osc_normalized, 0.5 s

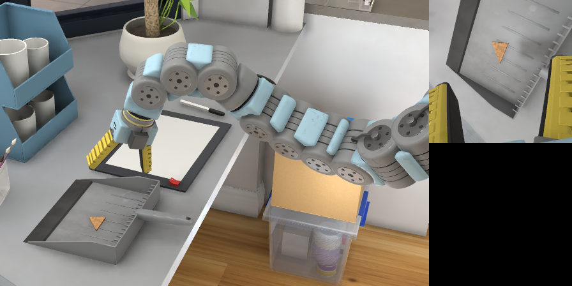R 796 72 981, 36 2 -93, -74 -61 -29, 89. Camera 238 1184 1826, 25 -81 -54, -95 -31 2

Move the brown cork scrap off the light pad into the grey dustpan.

[-0.254, -0.014, 0.145, 0.006, -0.002, -0.001, -1.00]
